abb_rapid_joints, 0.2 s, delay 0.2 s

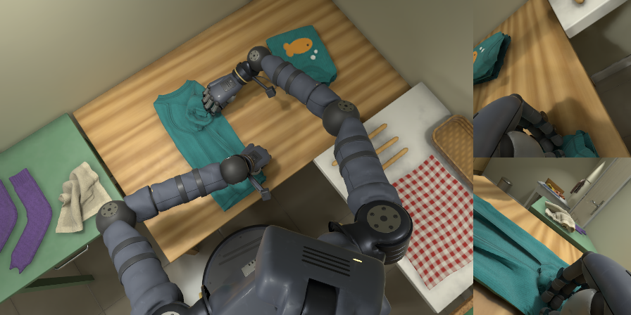R joints 62 22 -73 43 130 -72 -97, 596 -82 825, -5 37 -93, -13 92 37, 5, tips 15 37 124, 21 58 125, 4 57 126, -13 58 122, -27 60 109. L joints 63 14 -94 107 47 -60 29, 368 -112 824, -3 9 -100, -35 93 9, 4, tips 15 -38 125, 21 -56 126, 4 -56 125, -13 -57 122, -27 -59 110. Torso joints 694. Base. Camera 145 68 1990, 23 -12 -96, -43 -90 0
T_ROB_R: MoveAbsJ [62.2,22.3,-73.3,43.4,129.8,-72.3,-96.9], vmax, fine, tool0;
T_ROB_R: g_MoveTo 5.1;
T_ROB_R: Set_thumb [14.6,37.4,124.2];
T_ROB_R: Set_index [21.0,57.7,125.4];
T_ROB_R: Set_middle [4.1,57.3,125.6];
T_ROB_R: Set_ring [-12.6,58.3,121.6];
T_ROB_R: Set_little [-27.5,60.3,109.4];
T_ROB_L: MoveAbsJ [63.0,13.5,-93.6,107.0,47.0,-60.3,29.3], vmax, fine, tool0;
T_ROB_L: g_MoveTo 3.7;
T_ROB_L: Set_thumb [15.1,-37.6,124.7];
T_ROB_L: Set_index [21.1,-56.1,125.6];
T_ROB_L: Set_middle [4.1,-56.3,125.2];
T_ROB_L: Set_ring [-12.9,-57.2,121.9];
T_ROB_L: Set_little [-27.1,-59.2,109.7];
Set_torso [694.1];
Set_base [0.0,0.0,0.0];

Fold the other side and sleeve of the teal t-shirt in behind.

T_ROB_R: MoveAbsJ [61.9,21.8,-73.2,42.4,129.6,-72.4,-97.5], vmax, fine, tool0;
T_ROB_R: g_MoveTo 6.0;
T_ROB_R: Set_thumb [14.6,36.5,124.4];
T_ROB_R: Set_index [21.0,58.0,125.5];
T_ROB_R: Set_middle [4.1,57.2,125.6];
T_ROB_R: Set_ring [-12.6,58.2,121.6];
T_ROB_R: Set_little [-27.6,60.4,109.2];
T_ROB_L: MoveAbsJ [62.5,13.5,-93.9,106.4,46.6,-59.8,29.0], vmax, fine, tool0;
T_ROB_L: g_MoveTo 3.1;
T_ROB_L: Set_thumb [15.2,-37.7,124.7];
T_ROB_L: Set_middle [4.1,-56.4,125.3];
T_ROB_L: Set_ring [-12.9,-57.1,121.9];
T_ROB_L: Set_little [-27.0,-59.1,109.7];
